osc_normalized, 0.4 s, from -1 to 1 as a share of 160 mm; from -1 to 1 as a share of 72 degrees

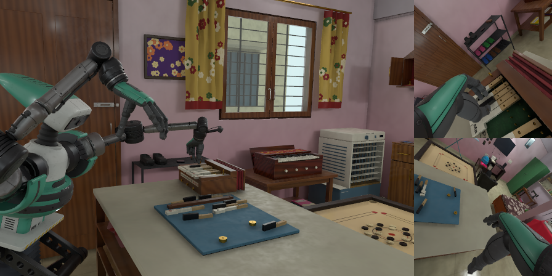R 482 -241 358, 0 0 -100, 100 0 0, 96, tips 15 -12 123, 21 106 124, 4 106 125, -13 107 122, -28 104 102. L 571 576 121, -1 -1 -100, 41 -91 1, 19, tips 15 -30 124, 24 -64 125, 6 -64 125, -10 -40 62, -22 -41 56. Base. Camera 693 -1095 466, -4 99 -13, 100 5 2

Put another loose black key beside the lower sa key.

[0.000, 0.000, 0.000, 0.000, 0.000, 0.000, -1.00, 0.000, 0.000, 0.000, 0.000, 0.000, 0.000, 0.000, 0.000, 0.000, 0.000, 0.000, 0.000, 0.000, 0.000, 0.000, -0.010, -0.363, 0.085, 0.009, -0.003, -0.401, 0.62, 0.000, -0.006, 0.005, 0.000, 0.000, 0.000, 0.000, 0.007, 0.000, 0.001, 0.001, 0.011, -0.002, 0.007, 0.007, 0.000, 0.000, 0.000]
